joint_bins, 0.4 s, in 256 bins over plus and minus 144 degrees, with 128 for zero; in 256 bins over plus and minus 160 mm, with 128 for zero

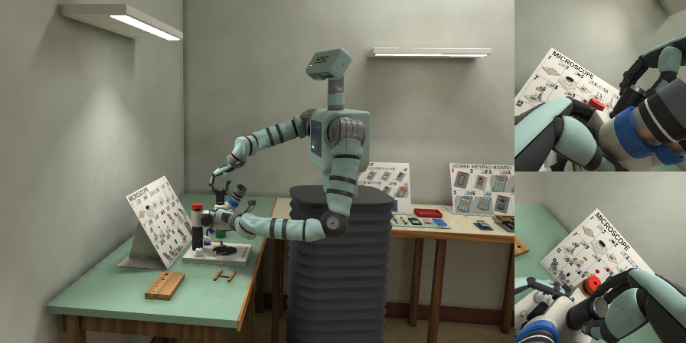R joints 70 20 -67 101 80 -128 142, 452 27 261, -1 1 -100, 98 -21 -1, 26, tips 11 19 105, 21 59 105, 4 57 105. L joints 8 20 -19 90 120 -43 1, 436 56 189, -7 -99 -13, -99 9 -13, 72, tips 13 3 105, 20 -83 106, 5 -80 106. Torso joints 336. Base. Camera 460 1665 631, -9 -98 -17, -100 9 2

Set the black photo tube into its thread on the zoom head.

129 127 127 127 131 125 134 106 127 119 129 129 134 129 128 134 129 128 128 128 128 128 128 128 180 128 128 128 128 128 128 128 128 128 128 128 128 128
